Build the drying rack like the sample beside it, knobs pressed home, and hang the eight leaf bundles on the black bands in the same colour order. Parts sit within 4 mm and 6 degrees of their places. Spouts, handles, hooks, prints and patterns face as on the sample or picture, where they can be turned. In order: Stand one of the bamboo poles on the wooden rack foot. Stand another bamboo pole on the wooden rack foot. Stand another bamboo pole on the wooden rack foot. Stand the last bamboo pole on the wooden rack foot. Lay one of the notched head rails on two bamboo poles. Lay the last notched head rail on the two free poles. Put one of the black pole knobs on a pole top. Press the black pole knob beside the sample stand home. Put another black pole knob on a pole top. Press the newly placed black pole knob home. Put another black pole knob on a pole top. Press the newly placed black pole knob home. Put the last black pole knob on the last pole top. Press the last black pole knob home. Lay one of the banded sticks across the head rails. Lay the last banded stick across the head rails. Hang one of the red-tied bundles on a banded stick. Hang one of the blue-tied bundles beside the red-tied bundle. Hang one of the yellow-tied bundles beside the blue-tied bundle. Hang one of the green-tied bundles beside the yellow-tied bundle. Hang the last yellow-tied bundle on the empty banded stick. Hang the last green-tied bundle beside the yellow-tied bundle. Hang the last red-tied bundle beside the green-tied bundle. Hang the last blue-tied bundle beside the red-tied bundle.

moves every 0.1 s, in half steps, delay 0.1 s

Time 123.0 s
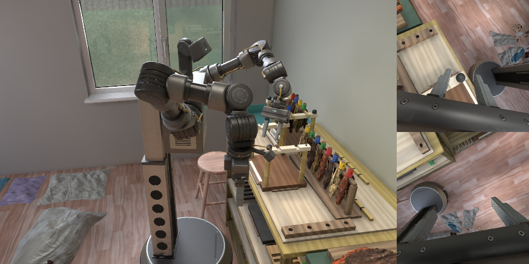C527 R523650445500600500493500400110e464570466 L567661548473587458417501555046e569593641

hold
hold
hold
hold
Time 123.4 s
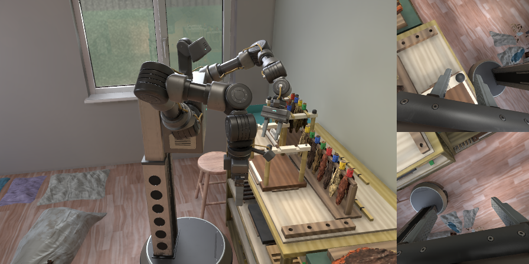C527 R523650445500600500493500400110e464570466 L566661549473587458417501555046e569593641

hold
R500490502e500490500 L500490502e496484498
R500474500e500474500 L500474500e496468498
R500458500e500460502 L500458500e498456500
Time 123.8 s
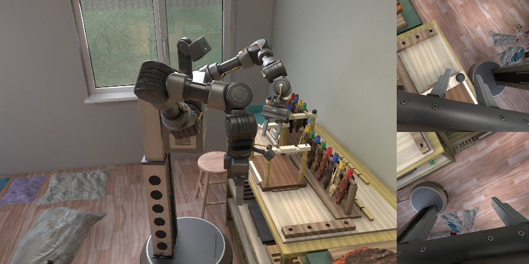C527 R523649445500600500493500400110e464569466 L567660549474587458417501555046e569591641

R498448500e500452504 L498448502e498454500
R498448502e500454504 L498448502e498454500
R500456502e500458500 L500456500e500458500
R500460502e500460498 L500462500e500460498
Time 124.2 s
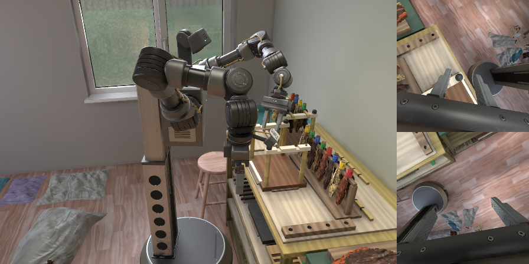C527 R523638445500600500493500400110e464560467 L566649549473587458417501555046e568582641

R500466500e500462496 L500468500e502462498
R500480500e500474494 L500480500e504474498
hold
hold
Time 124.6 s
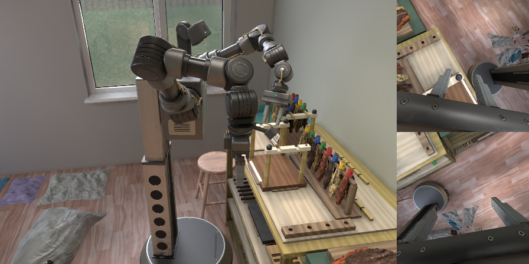C527 R523633445500600500493500400110e464552466 L566644549473587458417501555046e568574641

hold
hold
hold
B500500498
B500500491
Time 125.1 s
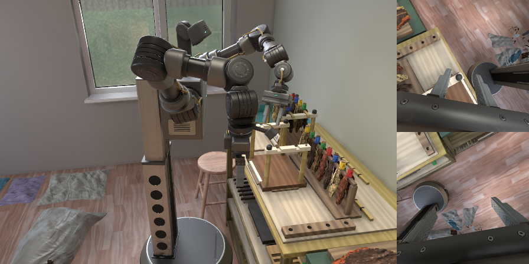C527 R523633445500600500493500400110e464552466 L566644549473587458417501555046e568574641

B500500478
R498500498 B500500463
L496500496 B500500450
R494500496 B500500441
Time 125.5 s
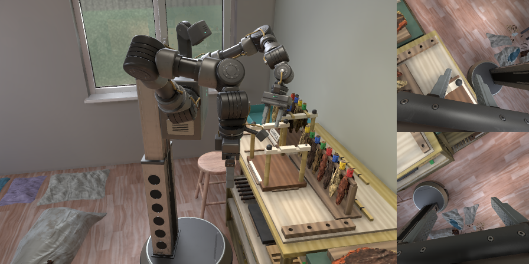C527 R514633442500600500488500401110e456552466 L564644543471587460420501560046e571574635

B500500433
R496500500 B500500428
B500500425
B500500426
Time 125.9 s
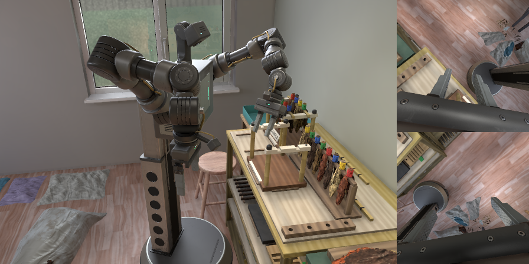C527 R482633435500600500468500405110e430552471 L550644524464587466433501575046e576574613

B500500429
B500500436
R502498502 B500500444
B500500455
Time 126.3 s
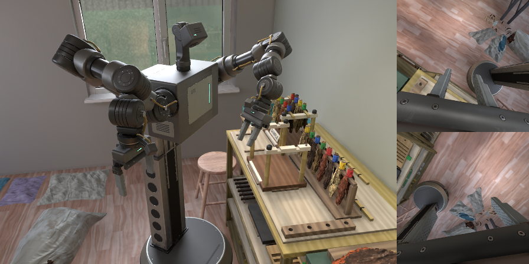C527 R446633435500600500449500414110e403552481 L532644508457587475451501587046e576574590

R504498502 B500500467
B500500481
L504500502
R506500500
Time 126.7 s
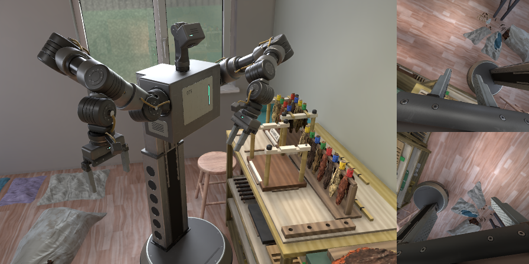C527 R429633438500600500440500420110e391552488 L522644501455587479460501592046e575574578

hold
hold
hold
hold
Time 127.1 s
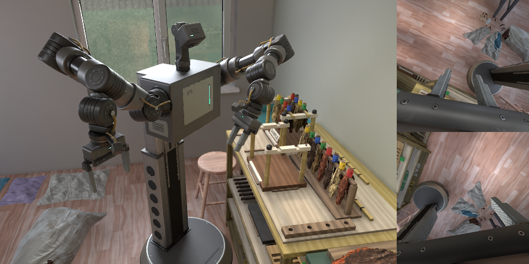C527 R430633438500600500440500420110e392552488 L523644502455587479460501592046e575574578

L516500516500498498500
L540500534502496496500
L568500555504494492500
L589502573506492490500
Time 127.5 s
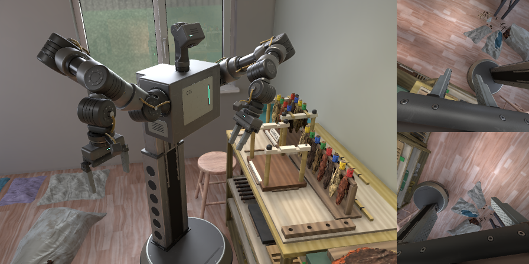C527 R430633438500600500440500420110e392552488 L526644505457588479459501591046e578573581

L601502585506488488500
L601502587508488488500
L601502587508490488500
L603502585508490488500
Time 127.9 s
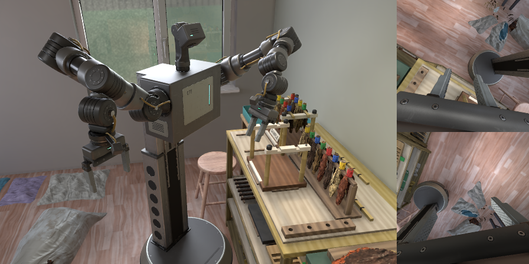C527 R430633438500600500440500420110e392552488 L546644521465591480452501588046e587569597

L603502587508490488500
L603502587510490488500e517478578
L605502589510488488500
L603500587510488488500
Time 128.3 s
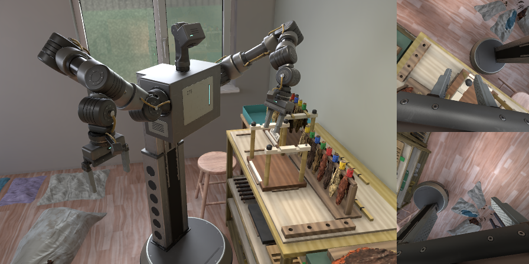C527 R430633438500600500440500420110e392552488 L567645539474595483446501584046e593566615

L603502587510490488500
L603502587510490488500
L605502587510488488500
L603504587510488488500e498492552
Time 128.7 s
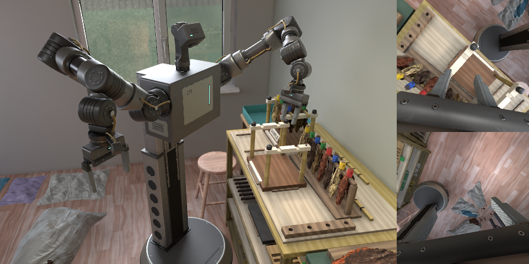C527 R430633438500600500440500420110e392552488 L588645558483598487439500579046e596564630

L603508587510490488500e506506548
L603512587510490488500e512518544
L603522585510490488500e512518536
L603528587512488488500
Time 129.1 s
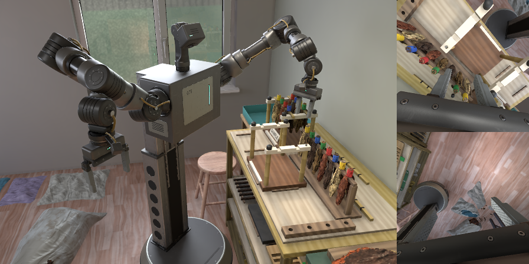C527 R430633438500600500440500420110e392552488 L609647576492599492433500574046e597566641

L601534583512488490500
L597542583510490490500
L595552579510490490500
L593562577510490490500
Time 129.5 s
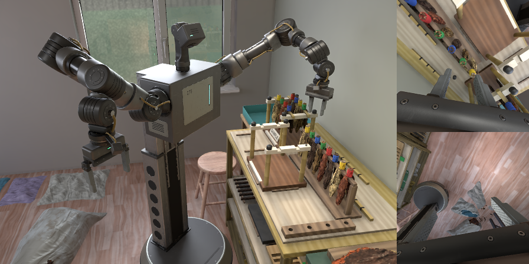C527 R430633438500600500440500420110e392552488 L630654594498600499427500569046e600570647

L587576571510490490500e528558508
L579588565510492492500e532570508
L566600557508494492500e534582506
L558608550506494494500e530582500
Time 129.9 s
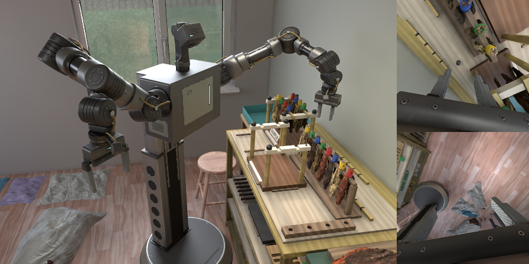C527 R430633438500600500440500420110e392552488 L647669609504600506423499564046e605581649

L546618540506494494500e526588498
L536622528504496494500e524596496
L524624520e520596492
L516620514502498498500e514586486
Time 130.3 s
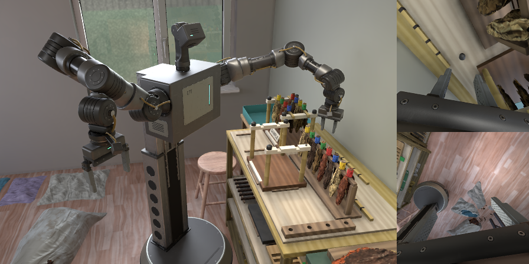C527 R430633438500600500440500420110e392552488 L657693618507599510421499561046e611599649

L508594506
L504564500500500498500
L500530498
L500510498
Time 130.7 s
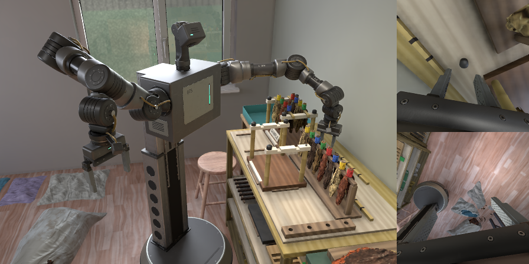C527 R430633438500600500440500420110e391552488 L659713620507599511420499560046e613613646

L500500498
hold
hold
hold
L500514504500500498500
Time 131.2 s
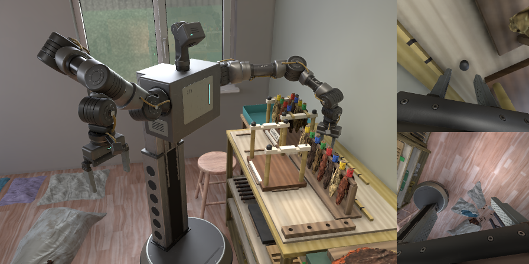C527 R430633438500600500440500420110e391552488 L659714620507599511420499560046e613614646

L500530508
L500546508
L500552504
L500546500
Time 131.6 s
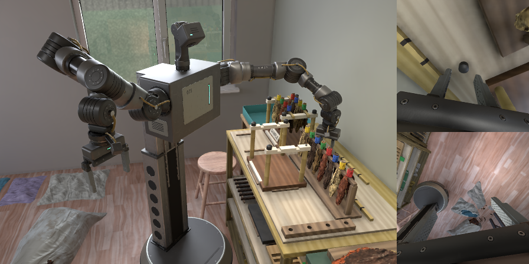C527 R430633438500600500440500420110e391552488 L659719621508599511420500560046e613618646

L500532500
L500514500
hold
hold
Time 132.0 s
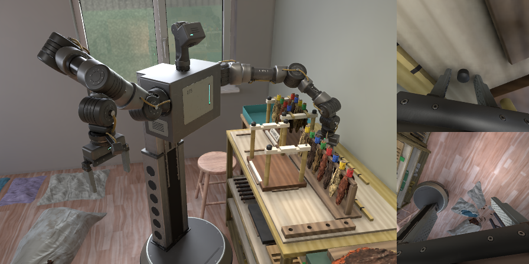C527 R430633438500600500440500420110e391552488 L659727621508599511420500560046e613623644

L500500500500500500460
L500500500500500500460
L500500500500500500460
L500500500500500500468
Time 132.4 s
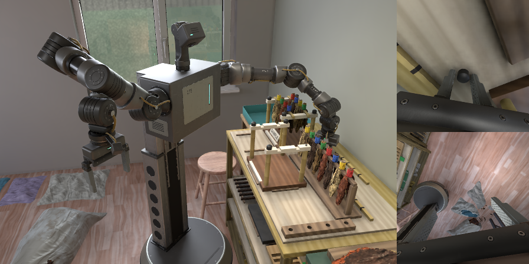C527 R430633438500600500440500420110e391552488 L659727621508599511420500560025e613623644

hold
hold
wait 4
L500478500
L498450500
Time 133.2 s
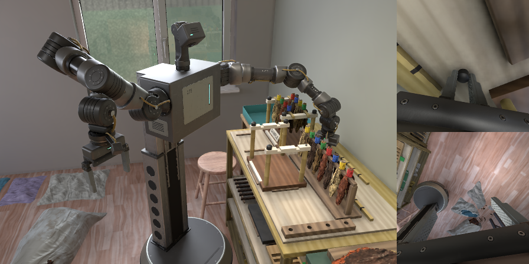C527 R430633438500600500440500420110e391552488 L659726621508599511420500560022e613623644

L498416498
L496392494
L492378488500500500500
L486374482500502500500
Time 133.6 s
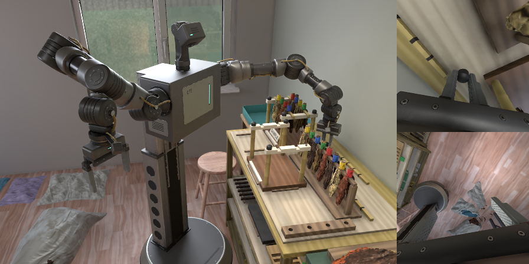C527 R430633438500600500440500420110e391552488 L659708620509599511420501560022e613612648

L480376474
L474378464500504502500
L462388452502506502500e484430482
L452398438502508500500e478418468
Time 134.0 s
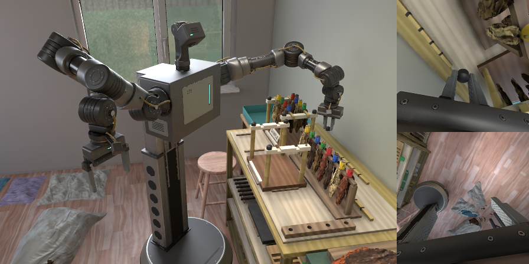C527 R430633438500600500440500420110e391552488 L654682614509599510422501562022e610597651

L441418424502508500500e478426458
L433434413500510502500e478434448
L425460405500512502500e480450440
L423478403500512502500
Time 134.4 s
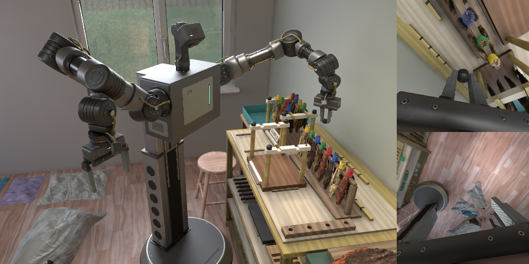C527 R430633438500600500440500420110e392552488 L642666597510599510426501567022e606582643

L421492401500512502500
L421498399498512502500
L421500397498512502500
L421498401500510502500e473482414
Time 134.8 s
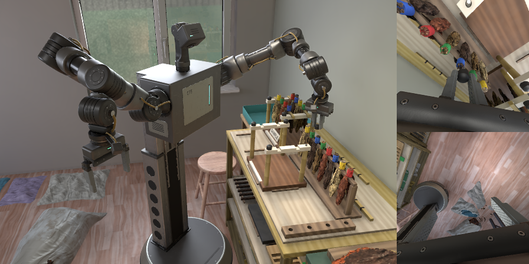C527 R430633438500600500440500420110e392552488 L625664576510599509432500574022e603577628

L427500409500510500500e465476414
L435500420500510500500e467484426
L456504446e480498452
L478506470498504502500
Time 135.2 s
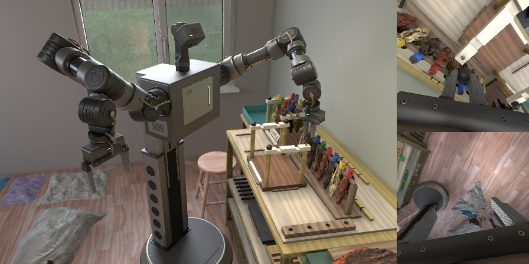C527 R430633438500600500440500420110e392552488 L611664558511599509438499578022e597574611

L494506490
hold
hold
hold
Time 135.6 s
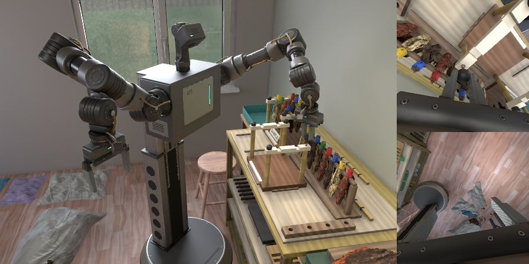C527 R430633438500600500440500420110e392552488 L609665556510599508438500579022e596574607

hold
L502510500500500498500
L502522502
L502528502500500498500
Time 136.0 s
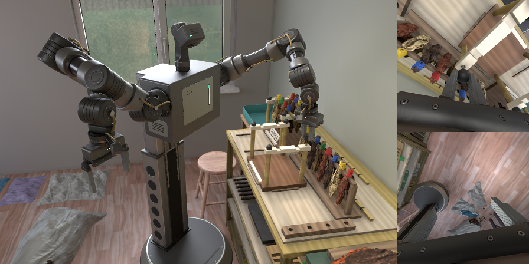C527 R430633438500600500440500420110e392552488 L609667555511599508438500579022e596575607

L502524500
L500520498
L498518500
L500510500
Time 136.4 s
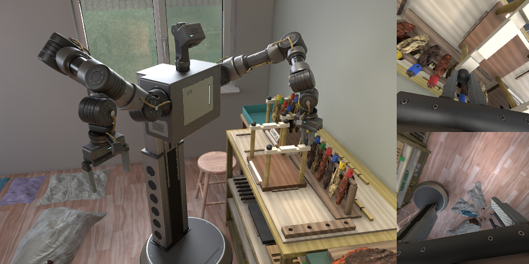C527 R430633438500600500440500420110e392552488 L609672555511599508438500579022e597578606

hold
L500500500
hold
hold
L500500500502500500516
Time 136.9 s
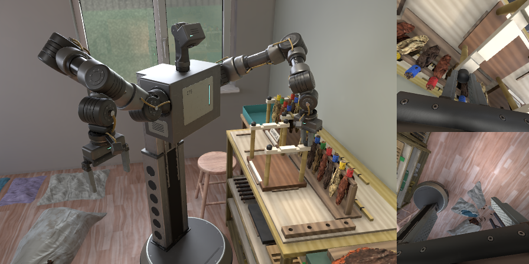C527 R430633438500600500440500420110e392552488 L609673555511599508438500579022e597579606

hold
hold
hold
L500492502
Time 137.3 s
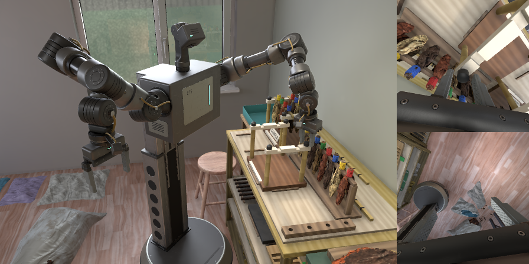C527 R430633438500600500440500420110e392552488 L609673555511599509438500579038e597579605

L500482502
L502476502
L504476504500498498500
L504484504
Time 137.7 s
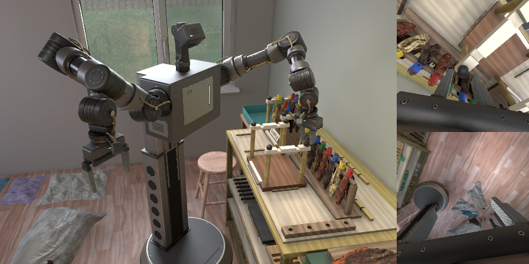C527 R430633438500600500440500420110e392552488 L610669556511599509438500579038e597577606

hold
hold
L500500500500500498462
L500500500
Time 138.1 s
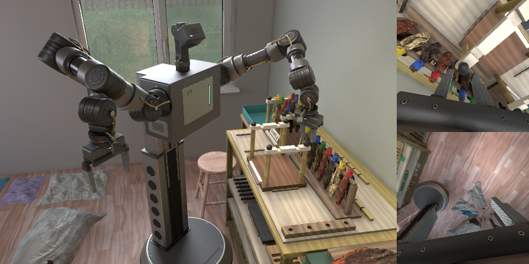C527 R430633438500600500440500420110e392552488 L610668556512599509438500578038e596576607

L500500500500500500500
hold
hold
hold
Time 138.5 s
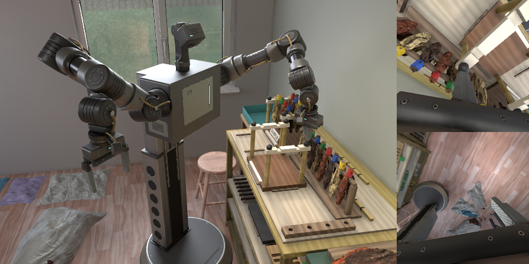C527 R430633438500600500440500420110e392552488 L610668556513599509438501578000e596576607

hold
L500510502
L500520502
L500524502
L502526502
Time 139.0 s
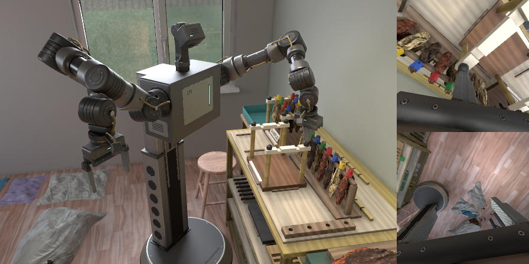C527 R430633438500600500440500420110e392552488 L610669556513599509438501578000e597577606

L504534502
L506540502
L506542502
hold
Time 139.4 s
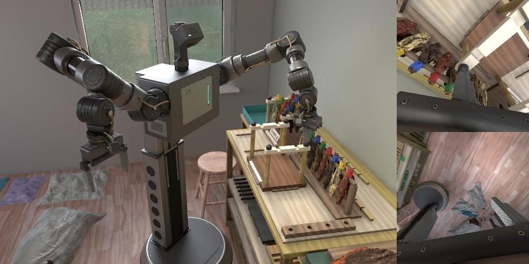C527 R429633438500600500440500420110e392552488 L609669556513599508438502578000e597578607

hold
L508544504
L508546504
hold
hold
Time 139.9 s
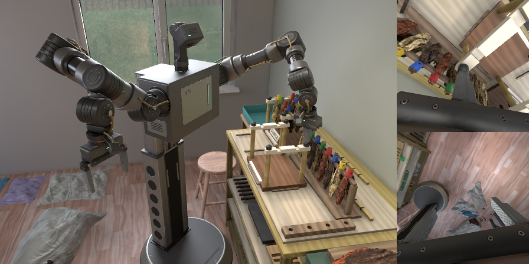C527 R428633438501600500440500420110e392552488 L610669556513599508438502578000e597578607

hold
L508548504
L508550504
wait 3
L506530504
L502508504504500502536
L502488502
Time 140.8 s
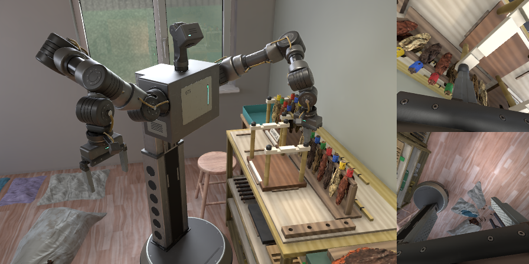C527 R429633438501600500440500420110e392553488 L609669556513599508438502578000e597578607

L504472502
L516466510496492502500
L534474522492482504500
L566486535488470510500
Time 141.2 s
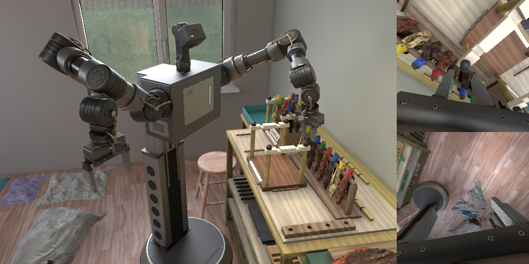C527 R430633438500600500440500420110e392552488 L611665557512599509436501577036e596575609

L594494545484462512500
L610500549480456512500
L610500549478454510500
L606500551476454508500
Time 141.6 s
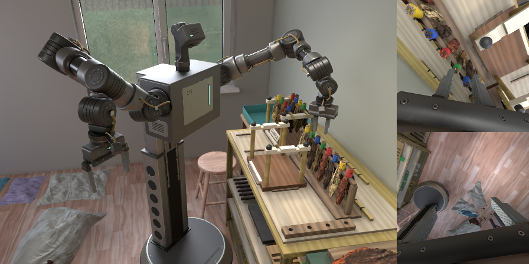C527 R430633438500600500440500420110e392552488 L629663565503600499418503558036e602579621

L606502549476454506500
L608510549476454502500
L610524547476454500500
L606544545478458500500
